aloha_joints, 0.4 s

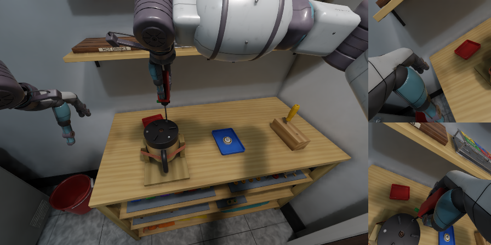R joints 127 34 -89 117 67 -95 93, 670 -18 361, -1 1 -100, 98 -21 -1, 35, tips 22 34 153, 29 90 154, 6 90 154. L joints 113 73 -83 129 62 -74 59, 630 292 276, 0 0 -100, -100 0 0, 119, tips 22 14 152, 30 -130 154, 6 -130 154. Torso joints 473. Base. Head -10 42. Camera 201 -14 621, 73 -13 -67, -17 -99 0
[1.971, 1.270, -1.456, 2.245, 1.083, -1.297, 1.037, 1.00, 0.022, 0.014, 0.152, 0.030, -0.130, 0.154, 0.006, -0.130, 0.154, 2.219, 0.596, -1.553, 2.039, 1.176, -1.653, 1.627, 0.30, 0.022, 0.034, 0.153, 0.029, 0.090, 0.154, 0.006, 0.090, 0.154, 0.473, 0.000, 0.000, 0.000, -0.173, 0.734]

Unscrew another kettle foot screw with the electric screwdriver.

[1.972, 1.271, -1.456, 2.247, 1.083, -1.297, 1.038, 1.00, 0.022, 0.014, 0.152, 0.030, -0.130, 0.154, 0.006, -0.130, 0.154, 2.248, 0.593, -1.547, 2.027, 1.209, -1.660, 1.614, 0.17, 0.025, 0.070, 0.140, 0.029, 0.063, 0.147, 0.006, 0.077, 0.150, 0.473, 0.000, 0.000, 0.000, -0.176, 0.734]
